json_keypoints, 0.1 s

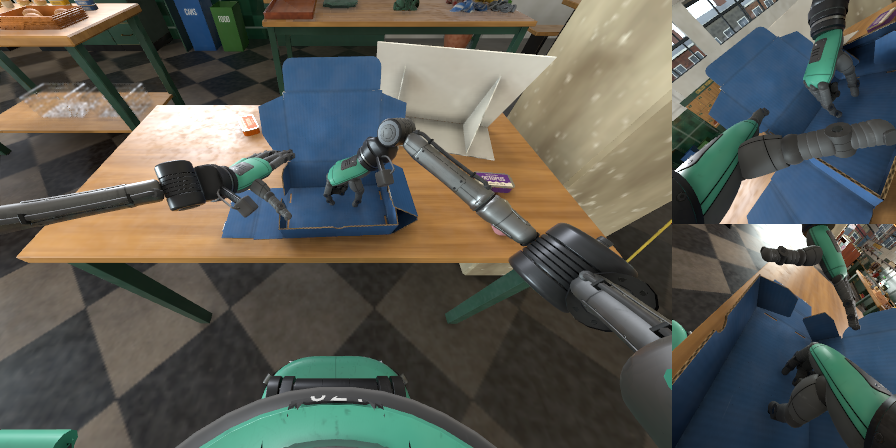R 529 -21 819, 0 -4 -100, 13 99 -4, 29, tips 15 17 125, 15 77 126, 6 44 74, -10 40 66, -22 39 60. L 523 151 860, 26 -14 -95, -84 45 -30, 96, tips 119 5 45, 21 -146 93, 5 -156 99, -22 -141 100, -40 -121 88. Base. Head 0 46. Camera 140 -1 1263, 58 0 -81, 0 -100 0
{"right": {"points": [529.1, -15.2, 939.1, 525.8, -44.6, 820.3, 532.3, 3.4, 818.1], "thumb": [15.2, 16.6, 124.5], "index": [15.0, 76.6, 125.7], "middle": [6.3, 43.7, 74.2], "ring": [-10.0, 40.0, 66.3], "little": [-21.5, 39.1, 59.6]}, "left": {"points": [490.8, 167.6, 974.8, 473.8, 177.2, 842.9, 571.2, 124.7, 877.6], "thumb": [119.0, 5.2, 45.0], "index": [20.7, -145.7, 93.0], "middle": [5.1, -155.9, 99.3], "ring": [-21.5, -141.3, 99.7], "little": [-39.9, -120.6, 87.7]}, "base": [0.0, 0.0, 0.000], "head": [-0.001, 0.801]}

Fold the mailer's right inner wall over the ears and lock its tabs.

{"right": {"points": [530.7, -11.5, 925.5, 525.5, -48.9, 807.9, 533.4, 8.6, 803.7], "thumb": [15.4, 16.5, 124.0], "index": [13.1, 96.8, 124.2], "middle": [6.3, 43.8, 75.0], "ring": [-10.0, 40.2, 65.5], "little": [-21.1, 39.0, 58.9]}, "left": {"points": [494.2, 168.7, 959.5, 476.8, 178.2, 827.7, 574.3, 125.7, 862.1], "thumb": [118.9, 6.0, 44.7], "index": [20.8, -146.1, 93.7], "middle": [5.1, -156.5, 98.9], "ring": [-21.8, -141.8, 99.8], "little": [-39.9, -120.6, 87.8]}, "base": [-0.1, 0.0, 0.000]}
